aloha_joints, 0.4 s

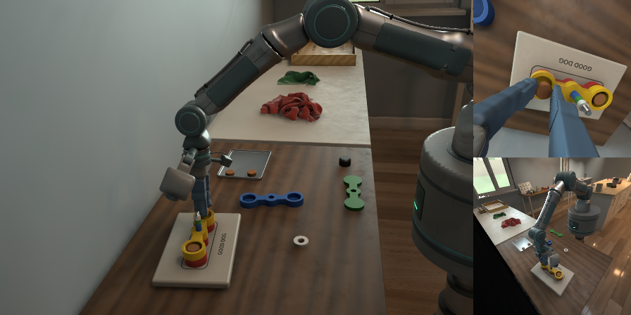R joints -17 63 68 8 49 -2, 686 227 87, -3 10 -99, -23 97 11, 27. Torso joints 272. Base. Camera 233 1086 725, 33 -83 -45, -94 -35 -6
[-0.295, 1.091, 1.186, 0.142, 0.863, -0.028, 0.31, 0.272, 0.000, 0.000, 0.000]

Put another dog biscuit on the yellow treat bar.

[-0.298, 1.107, 1.190, 0.135, 0.841, -0.030, 0.26, 0.272, 0.000, 0.000, 0.000]
